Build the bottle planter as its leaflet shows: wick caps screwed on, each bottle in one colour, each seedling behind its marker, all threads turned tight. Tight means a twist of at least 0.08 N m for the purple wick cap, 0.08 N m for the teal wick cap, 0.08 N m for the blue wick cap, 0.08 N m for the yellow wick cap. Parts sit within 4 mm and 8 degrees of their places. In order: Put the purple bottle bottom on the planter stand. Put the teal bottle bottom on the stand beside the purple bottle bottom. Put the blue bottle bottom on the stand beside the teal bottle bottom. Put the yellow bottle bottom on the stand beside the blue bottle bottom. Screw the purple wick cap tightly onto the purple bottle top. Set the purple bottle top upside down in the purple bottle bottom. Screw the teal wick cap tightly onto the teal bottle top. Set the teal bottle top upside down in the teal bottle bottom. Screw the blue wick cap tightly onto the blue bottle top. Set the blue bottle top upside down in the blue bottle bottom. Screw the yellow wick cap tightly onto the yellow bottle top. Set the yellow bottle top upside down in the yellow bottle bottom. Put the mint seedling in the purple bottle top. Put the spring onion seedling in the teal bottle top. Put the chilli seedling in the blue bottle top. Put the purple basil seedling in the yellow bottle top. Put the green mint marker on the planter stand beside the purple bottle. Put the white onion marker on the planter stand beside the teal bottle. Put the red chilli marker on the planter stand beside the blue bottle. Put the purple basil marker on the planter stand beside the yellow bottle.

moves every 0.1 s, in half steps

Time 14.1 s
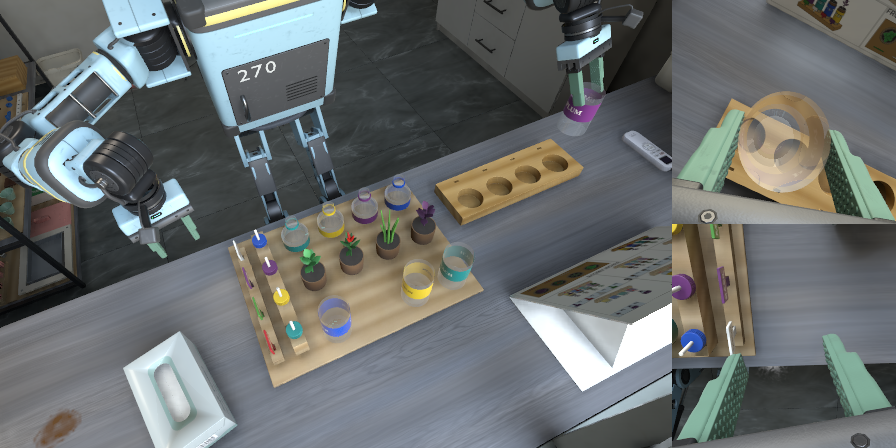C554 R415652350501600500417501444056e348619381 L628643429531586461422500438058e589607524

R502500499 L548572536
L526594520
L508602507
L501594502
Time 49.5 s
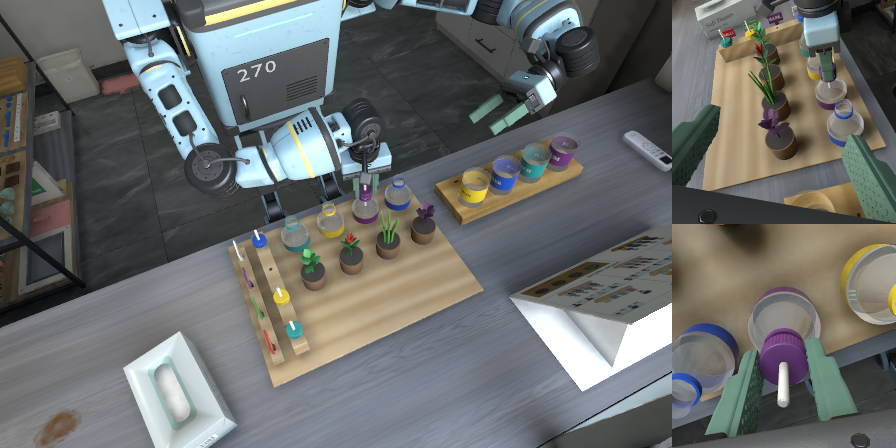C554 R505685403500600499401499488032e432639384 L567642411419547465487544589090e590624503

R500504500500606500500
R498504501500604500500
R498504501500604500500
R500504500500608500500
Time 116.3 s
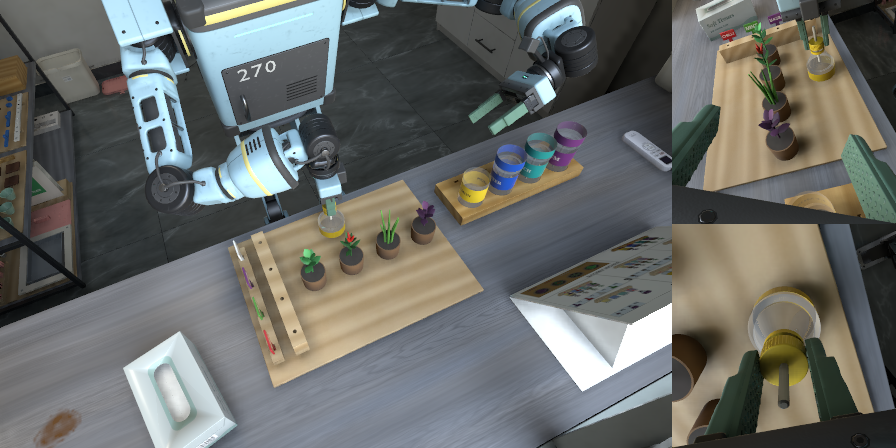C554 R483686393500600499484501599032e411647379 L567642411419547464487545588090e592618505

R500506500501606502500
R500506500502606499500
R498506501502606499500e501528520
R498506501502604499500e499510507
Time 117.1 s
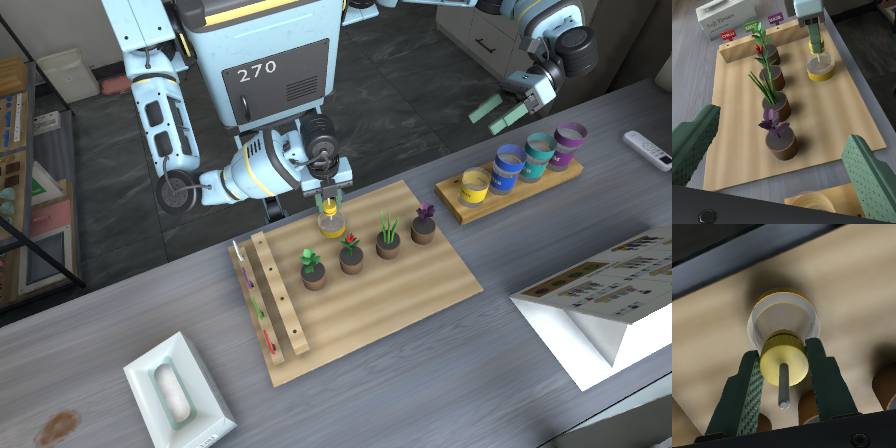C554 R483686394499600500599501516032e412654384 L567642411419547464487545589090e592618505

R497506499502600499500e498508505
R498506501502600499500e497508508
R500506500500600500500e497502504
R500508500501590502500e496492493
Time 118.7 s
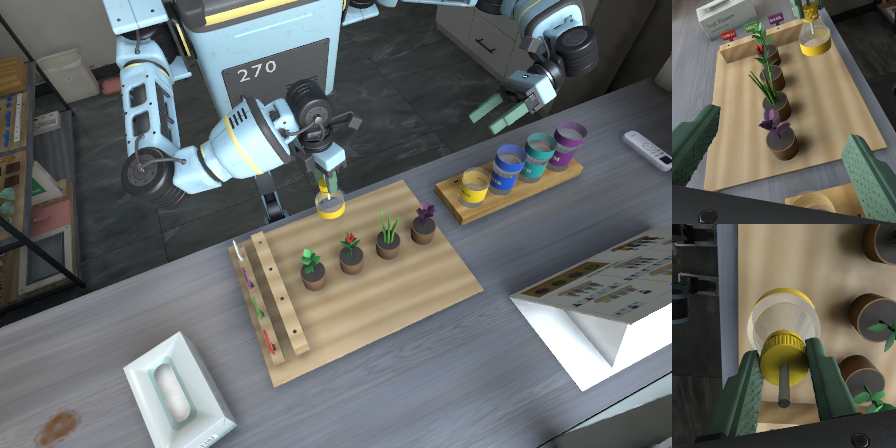C554 R484663393507600502567497426032e411629371 L567641411419547464487545588090e592618505

R509442487513458460500e435476483
R510462484507438452500e428510494
R511476486496424448500e431528501
R512478485488422446500e436540510
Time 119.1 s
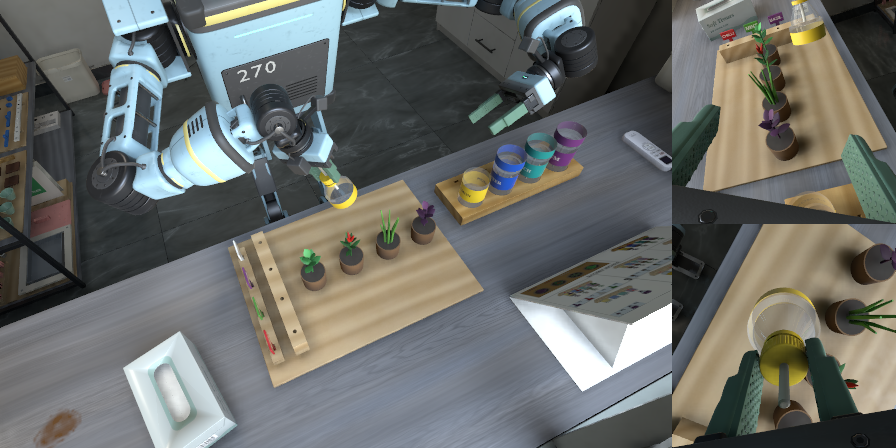C554 R486656390534593514587474459032e396628369 L567642411419547464487545589090e592618505

R510476484483424444500
R510476484477430442500
R508478485473436442500
R508478485468442442500 L494500496501500502500
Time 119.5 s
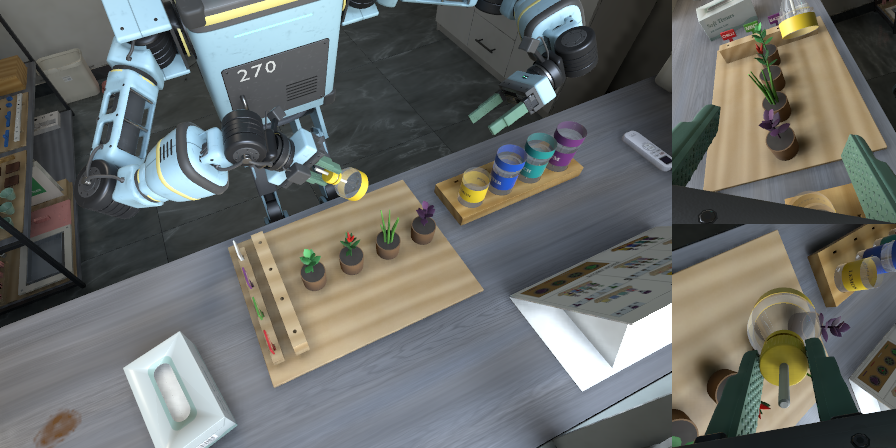C554 R488650386563573527571432519032e384636373 L567642411419547464487545589090e592618505

R507478483463446440500 L479498490498500505500
R505478484462452439500 L465496484496500509500
R505476484459458438500 L448494477496500513500
R506476486457462437500 L434494471493500517500e499512485
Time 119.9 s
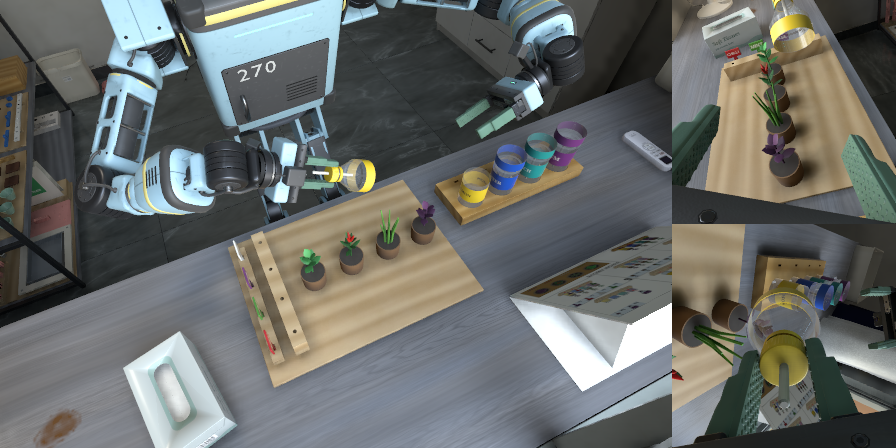C554 R490645383580548535521422559032e376645378 L557640406416539463483546587090e591620503

R505476484452466437500e504570543 L423492467492500520500
R504474482449472434500e533598564 L420490467490500521500
R503474483447478431500e550600576 L415490465489500522500
R503478483443484432500e565590579 L414492463491500522500e487546466
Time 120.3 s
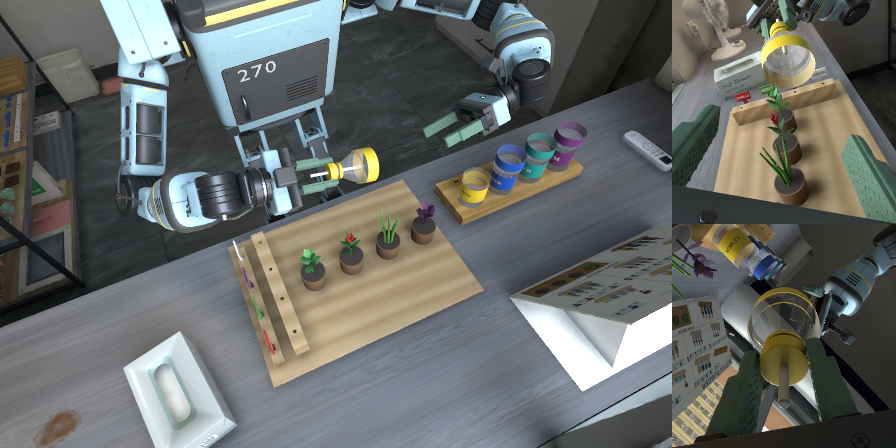C554 R490639379590519539473454585032e382663390 L539638399411522461476549584090e590624498

R502480486441488436500e564568568 L411490462492500524500e478566462
R501484488449494448500 L413490461489500523500e468580460
R503488492458498461500 L417490464489500522500e463576458
R501494497476500479500 L436492472493498517500e470554468
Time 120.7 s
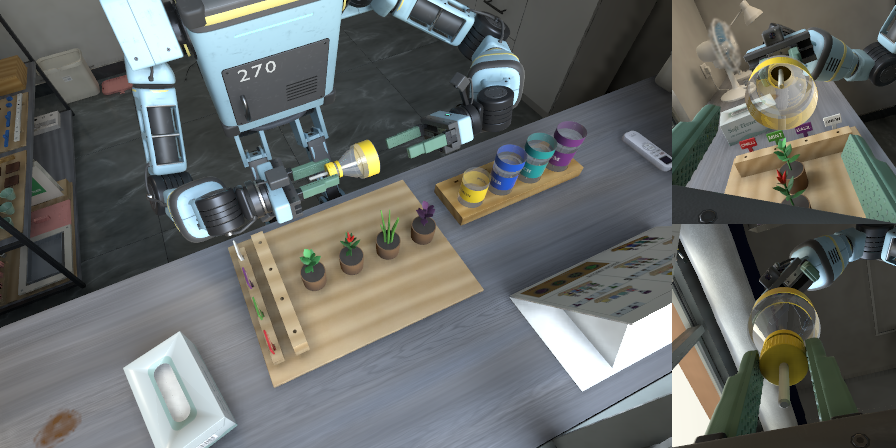C554 R491636377592502540460495592032e391673401 L522637391408506461469550581090e584640489

R500498500 L457494481495498512500e478536478
R500500500499500498500 L480498492496500506500e487520488
L495500498e496508496
L500500500
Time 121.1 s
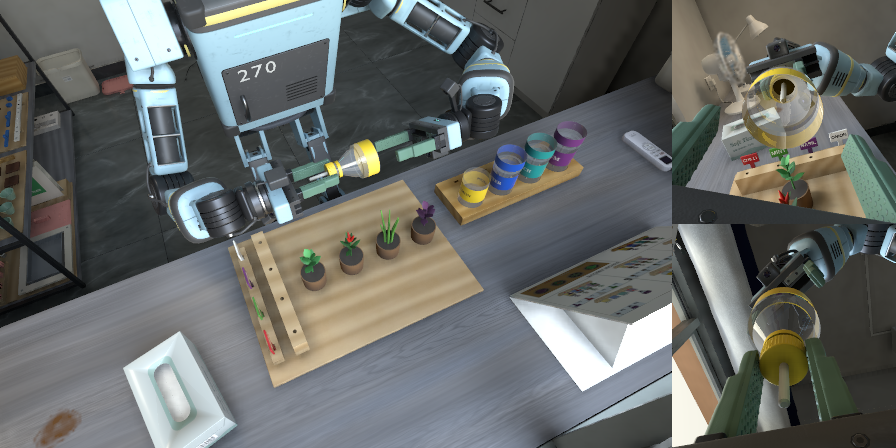C554 R491636377592500540460500592032e392673401 L516636389408500460465550579090e581645486

hold
L497500499500500500497
L487500493501500497500
L474498489503498496497
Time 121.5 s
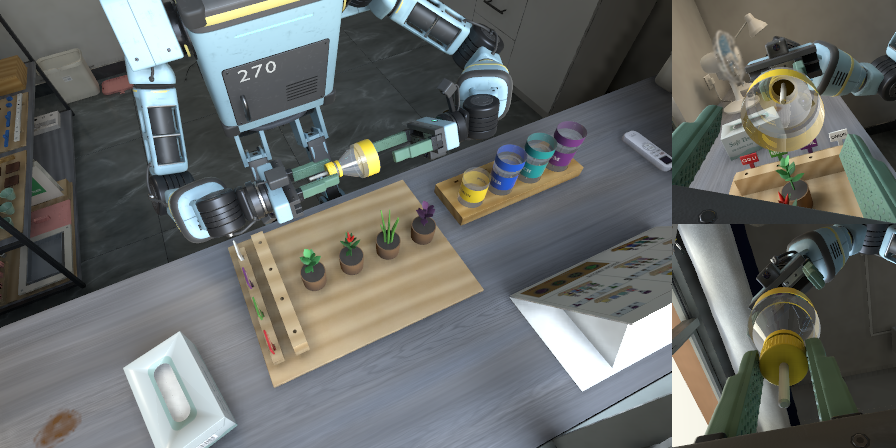C554 R491636377592500540460500592032e392673401 L515636388408501460466550579087e581645485

L465498484
L462502483501500497497
L466500486
L471500488500500500497
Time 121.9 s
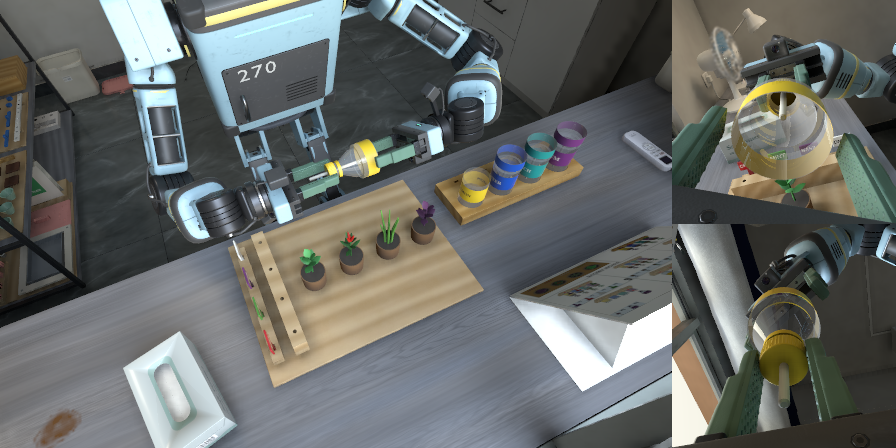C554 R491636377592500540460500592032e392673401 L506636384409503460466550580078e579645480

L486500494
L495500498500500500497
L500500500
hold
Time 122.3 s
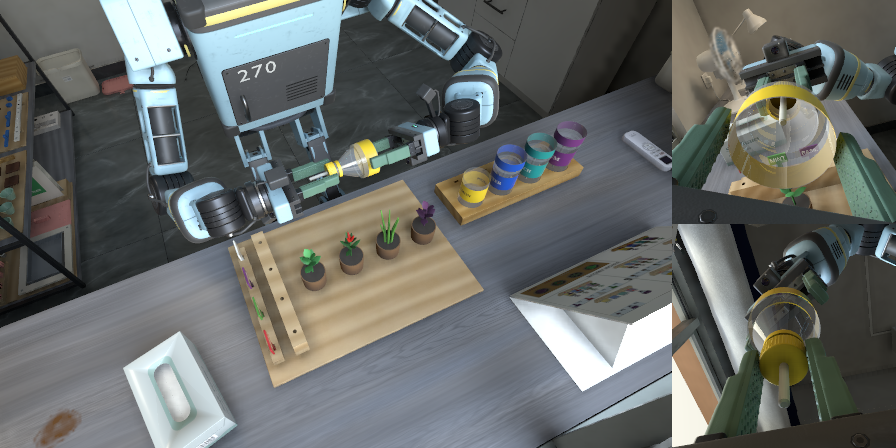C554 R491636377592500540460500592032e392673401 L505636384409502460466550580075e578646478

L500500500500500500497
L499500498
L496500497500500500497
hold
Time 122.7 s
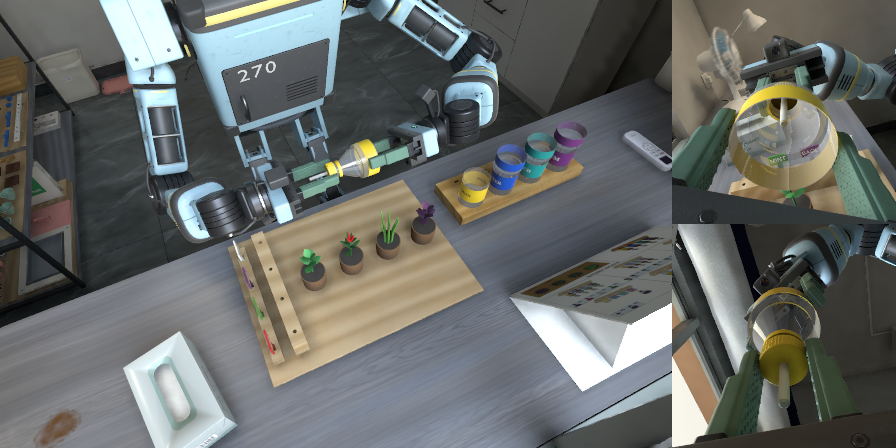C554 R491636377592500540460500592032e392673401 L505636383409502460466550580069e578646478

L500500500500500500497
hold
L500500500500500500497
hold
L500500500500500500497
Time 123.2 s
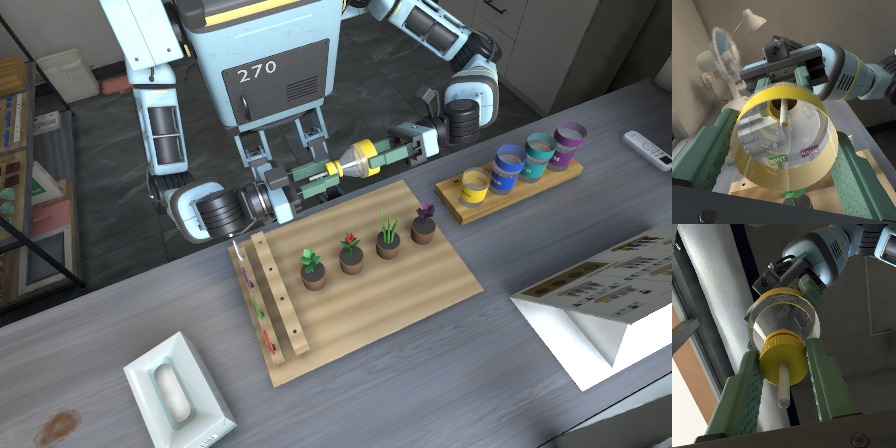C554 R491636377592500540460500592032e392673401 L505636383409502460466550580065e578646478

hold
L500500500500500500497
R500500500504500503500 L500500500496500497500
R500498500525500510500 L500500500476500488497
R500498500549500522500 L500500500451500478500
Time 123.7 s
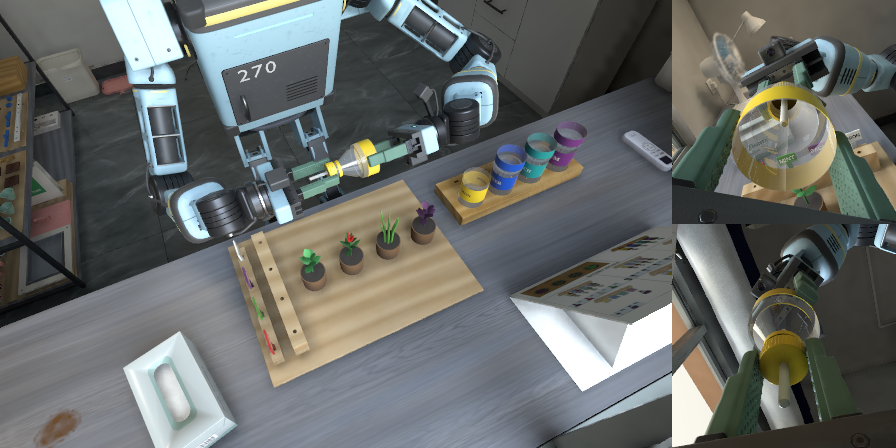C554 R491636377592500540461485591032e392673401 L505636383409503460470562572063e578647478

R500500500570498532500 L500502500431502470497e487520500
R500500500584498538500 L500500500416502462500
R500500500591498539500 L500500500409502459500
R500500500591498539500 L498502501409502459497
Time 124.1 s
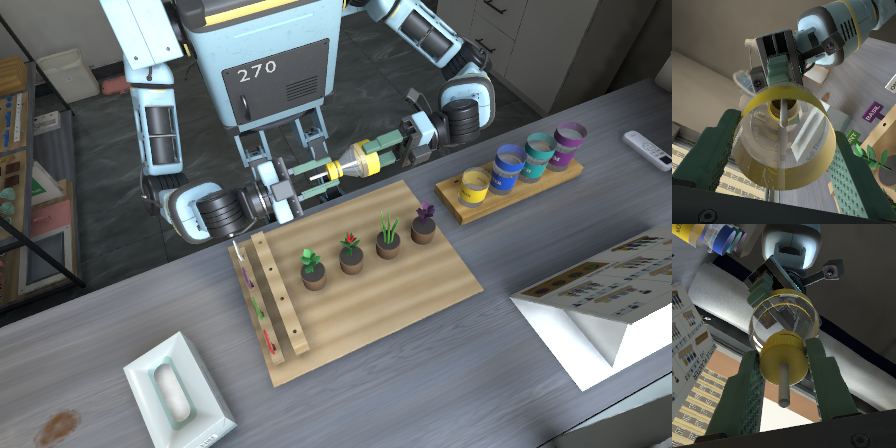C554 R491636377592500540473425560032e389672399 L505636383409503459494598519062e574652478

R500500500592498541500 L500502500409502459500e479526497
R500498500590498540500 L500500500409502459500
R500498500583498539500 L500502500412502459500
R500500500571498534500 L500502500418502463500
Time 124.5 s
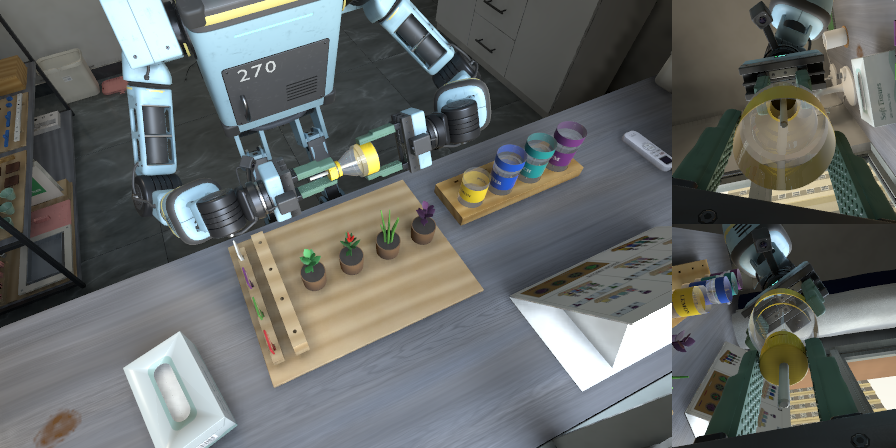C554 R491636377591500541500400500032e386669397 L504636383409502459523585453062e569659477

R498500501553500525500 L500502500424502465500e484514495
R498500501534500514500 L500500500432502467500
R500498500519500506500 L500500500440500470497
R500500500 L500502500446500473500
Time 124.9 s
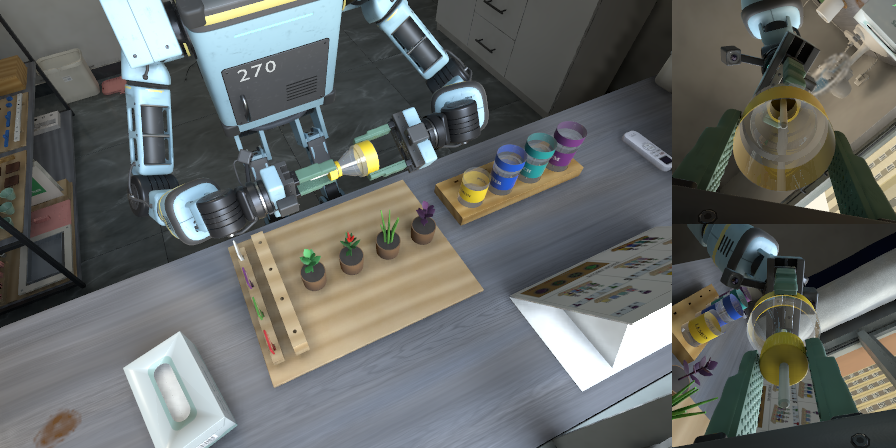C554 R491636377592500540509403478032e384668396 L504636383409503459536550421062e565662477

L502500499447500475500
L500500500450502476500
L499500498450502476500
L499500498450500476500
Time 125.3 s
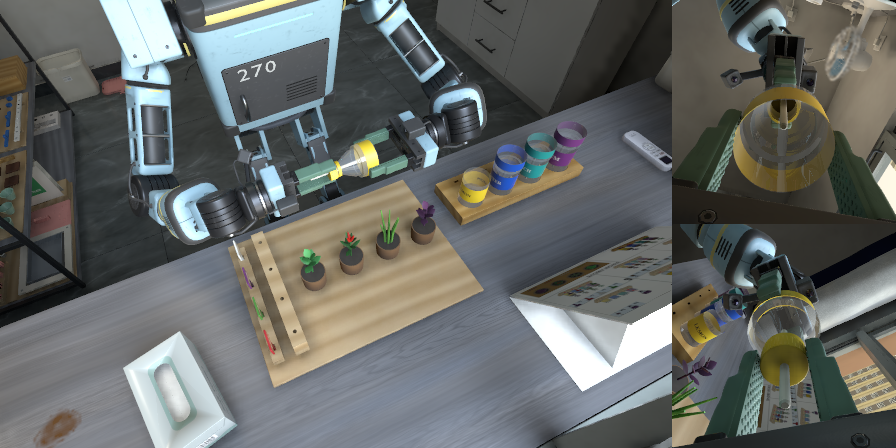C554 R491636377592500540509403479032e384668396 L504636383409503460541504409062e561665476

L500500500451500478500
L498500501453502479500e493506499
L500500500454502481500
R500500500504500503500 L500500500457500481497
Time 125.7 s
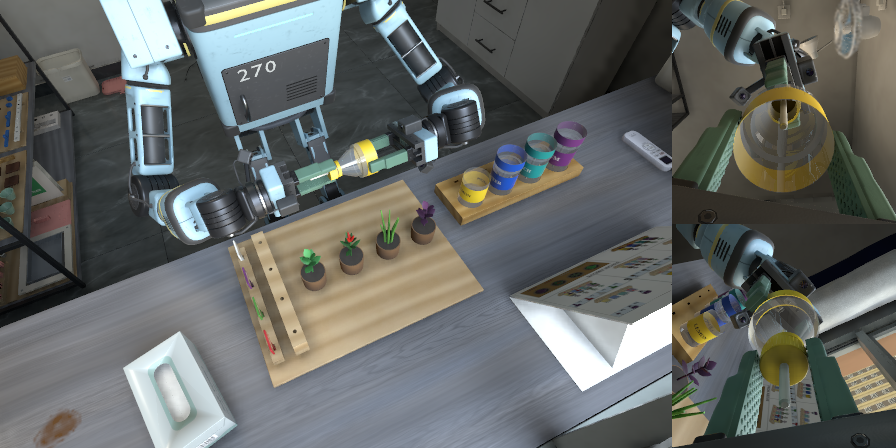C554 R491636377592500540509403478032e384668396 L504636383409503460537467413061e559666475

R500500500504500503505 L500500500461500481500
L498500501465500484500
L500500500471500488500
L499500498480500492500
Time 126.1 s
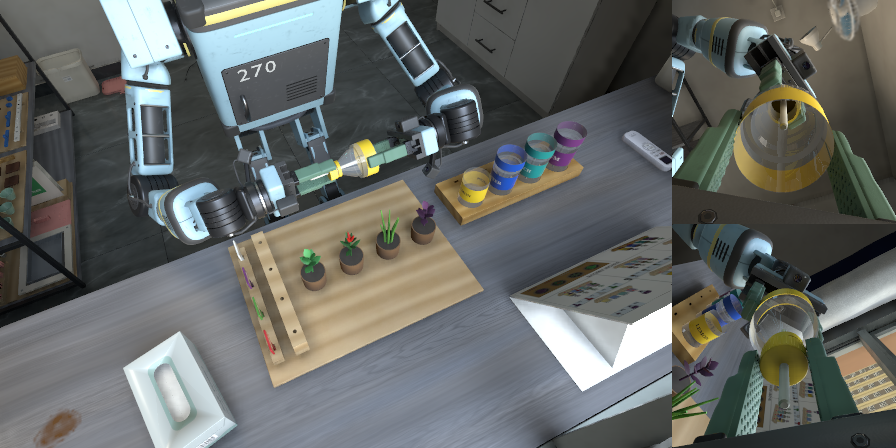C554 R491636377592500540510403478032e384668396 L504636383409503459533444424061e557668475

L499500498488500495500
hold
hold
R500500500500500500524
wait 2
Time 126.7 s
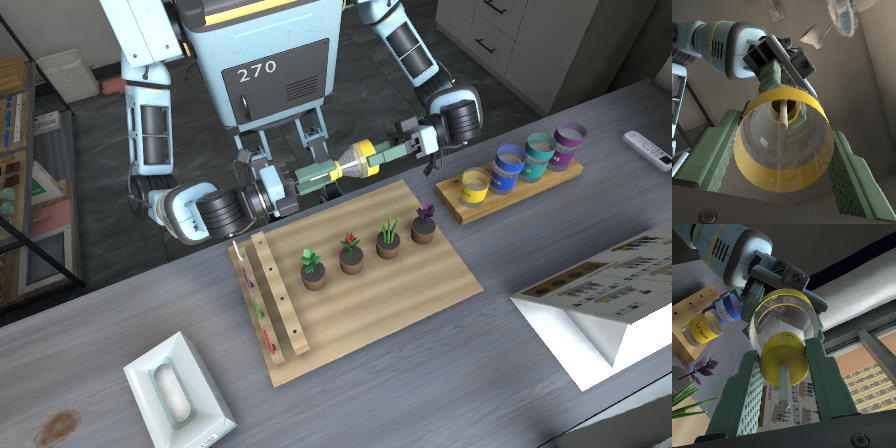C554 R491636377592500540510403478032e384668396 L504636383409503459532441426061e557668475

hold
hold
hold
hold
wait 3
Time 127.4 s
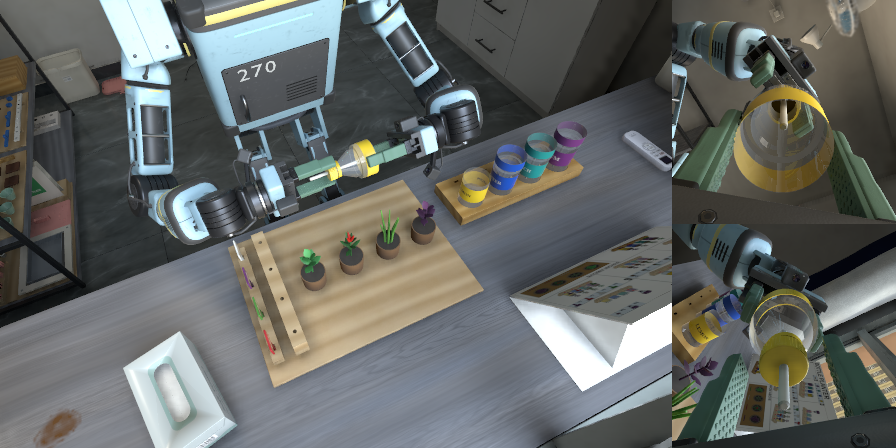C554 R491636377592500540510403478056e384668396 L504636383409503459532441426061e557668475

R484500495 L517496507
R463500485499500503500 L536494518501500497500
R438502480497500508500 L558494526505502488500
R418504479494500514500 L574498532511502478500
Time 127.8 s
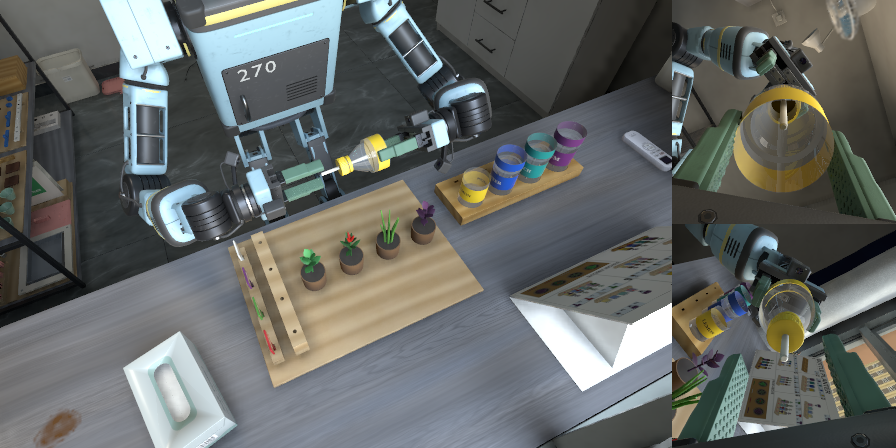C554 R485636375592502540511403478056e378667395 L510635386409505459530441425061e561666477

R405506485489498523500 L575502529518500469500e569440521
R399506491485498532500 L567506526524498459500
R396508494483500538500 L565508526528498454500
R395508497482500540500 L565510526531496455500
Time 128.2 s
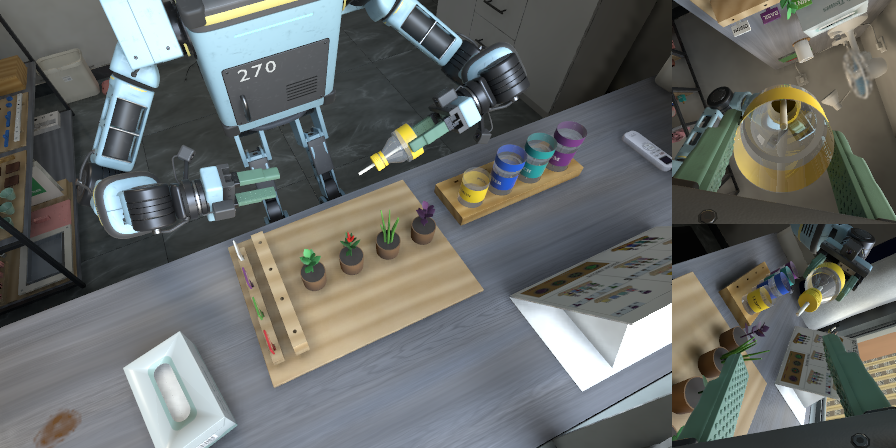C554 R463637372589524539531406487056e358656394 L526636392414535462516447417061e576651481

R395508497482498540500 L566508525532494457500
R395506497481498541500 L569506526529494456500
R393506496481500543500 L569508526528492454500
R393506496483500542500 L569508526529492456500
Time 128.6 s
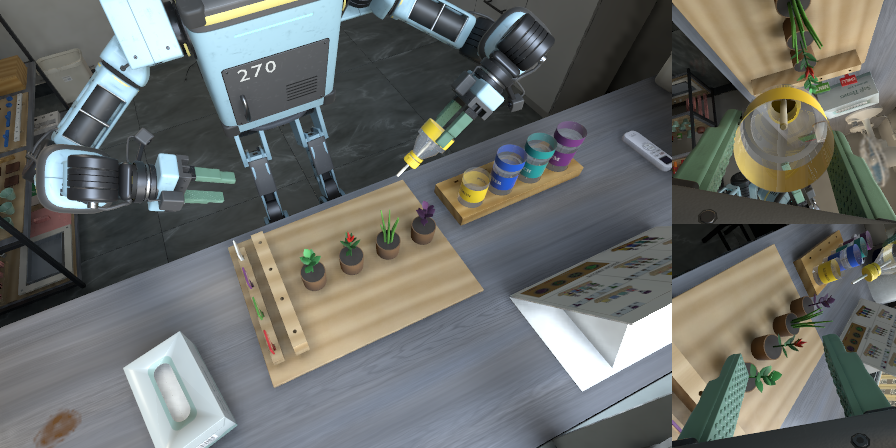C554 R437638371574559532562422500056e341640395 L543638398437573472504467406061e583637480

R395506497482498540500 L572504526528490454500e521440492
R404504497482498536500 L572502526526490453500e521432498
R428502499489500526500 L570502527526490453500e520428503
R452502498494500519500 L573502528526490453500e517430503
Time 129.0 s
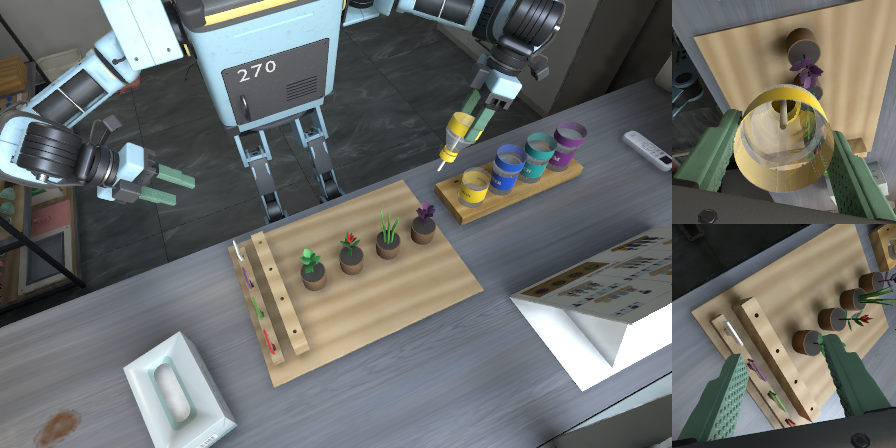C554 R418639371558578525579439508056e329625401 L557638404464592484503483401061e588622480

R477502498496500511500e488476506 L574512527524490454500e512442505
R493502499 L568528524521492458500e509456509
L544556516512496471500e506472517
L520586508506500486500e504506521
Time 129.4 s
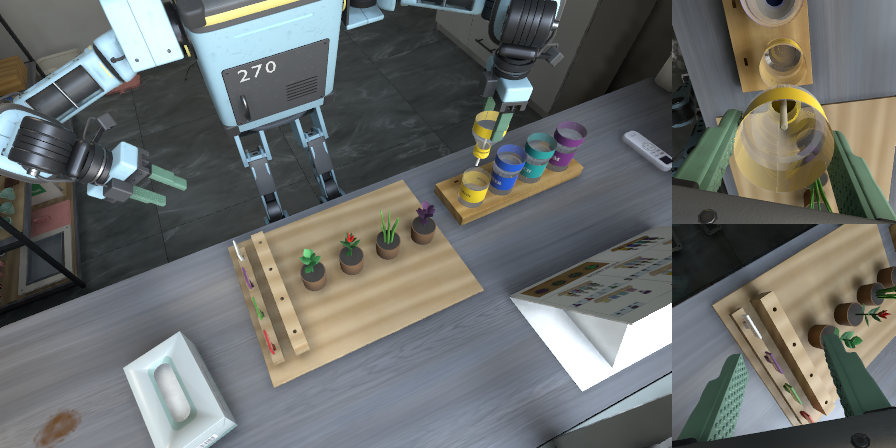C554 R413639371552582523583445509056e327622402 L572643409496600499507499400061e590613482

L506592504e501524515
L500588500e499528512
L499564498
R500498500 L500542500
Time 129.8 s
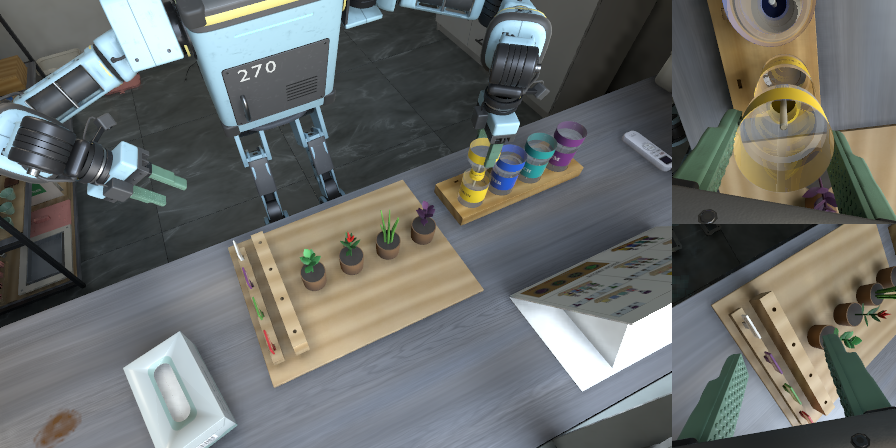C554 R414639371552582523583445509056e328622402 L573664410500600500506500400061e590618484

L500522500
hold
hold
hold
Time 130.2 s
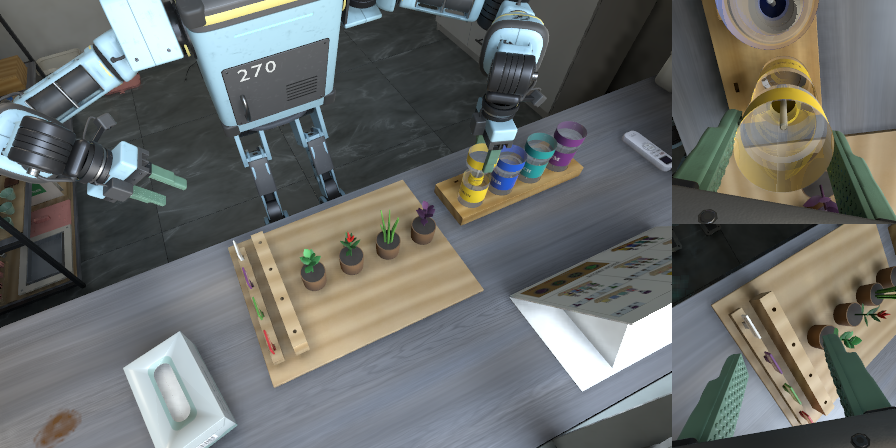C554 R414639371552582523583444509056e328622401 L573666410500600500506500400061e590619485

L500516500
L502532499
L502538499
L502534499
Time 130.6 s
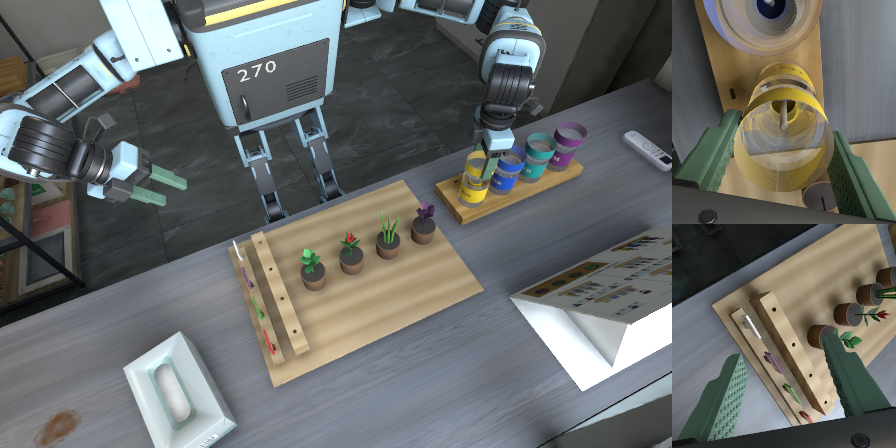C554 R414639371552582523583444509056e328622401 L574673410500600500506500400061e590621485

L500530500
L500526500500500500517
L500516500
hold
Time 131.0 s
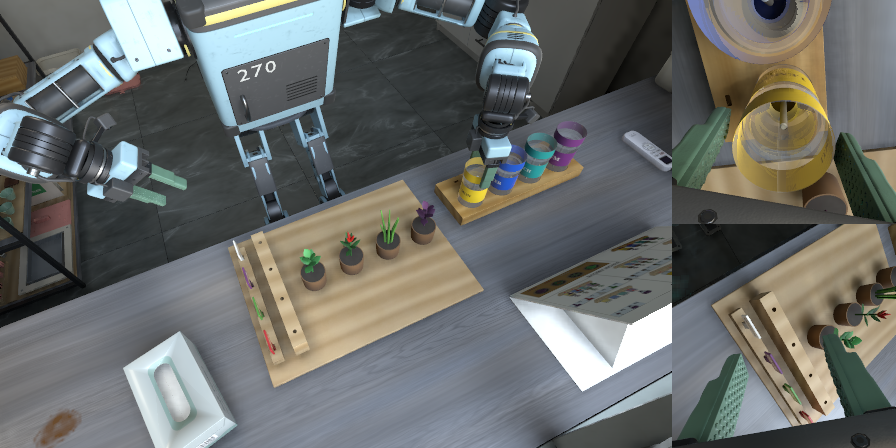C554 R414639371552582523583444509056e328622401 L574678410500600500506500400078e589623485

hold
hold
hold
L500482500
L500460500499500498497
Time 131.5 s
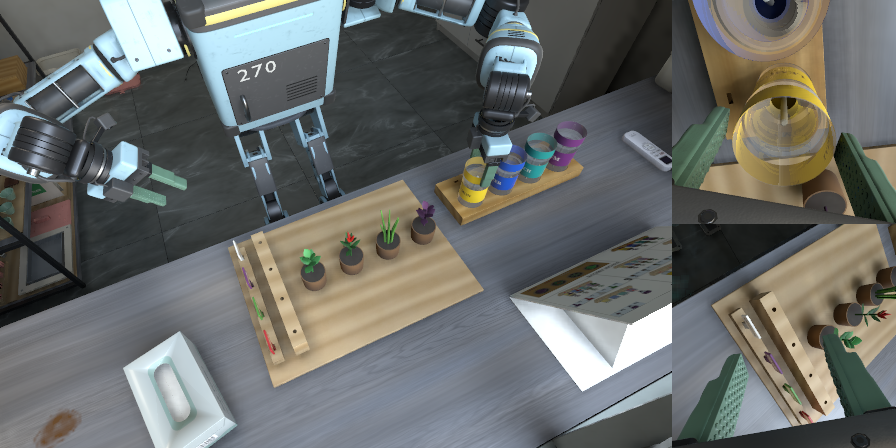C554 R414639371552582523583445509056e328622401 L574675410500600500506500400078e589622485

L493436499498504496500
L481422498498508492497
L454430494496520484500
L429446489494530474500e493482461
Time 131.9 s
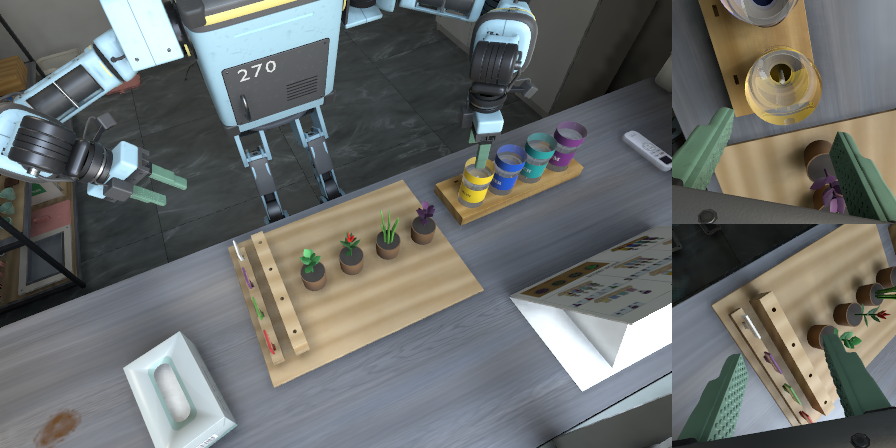C554 R414639371552582523583445509056e328622401 L567660409509599496495497400072e590618482

L415468483492536471500e488488446
L408484477489538470500e481494436
L407498476490536471500e476486427
L406500474489532474497e468470420
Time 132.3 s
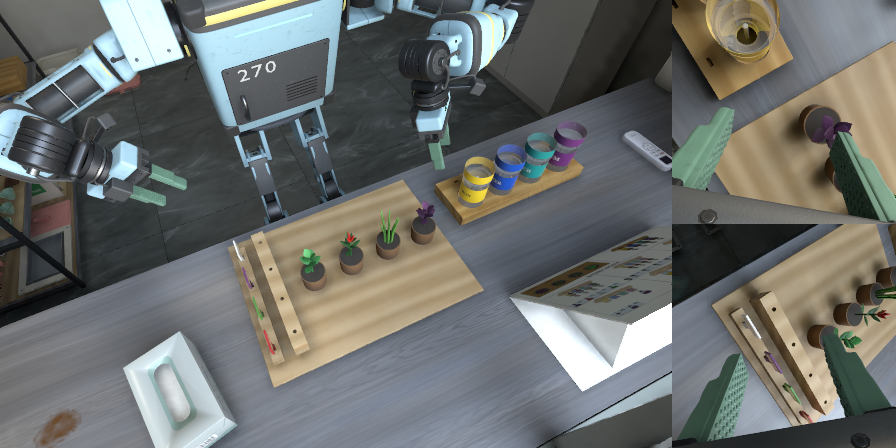C554 R414639371552582523583445509056e328622401 L547657404529594484467494406072e586615469

L404506470490532476500e461470414
L405506467491532478500e451464413
L402510467490530480500e441460411
L406508465489526483500e435464416
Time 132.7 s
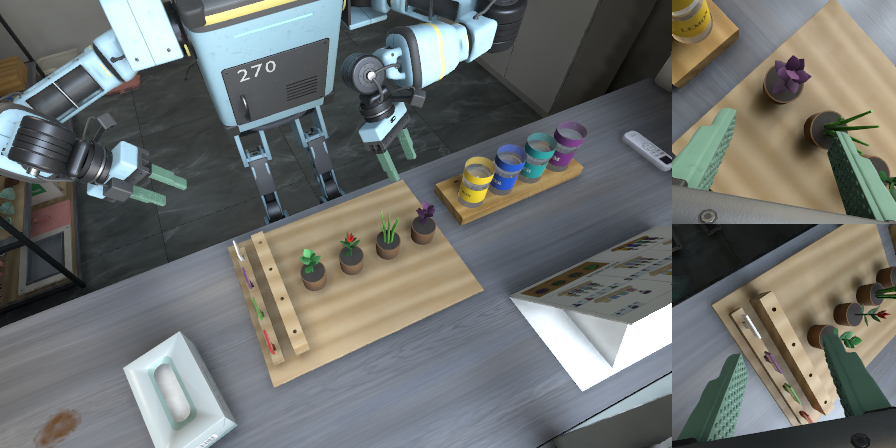C554 R414639371552582523583445509056e328622401 L528658397538587470447494416069e575607449

L406512465490524485500e428480420
L404512461490524485500e418474423
L406512460491526487500e415478431
L407512458491524487500e416494440
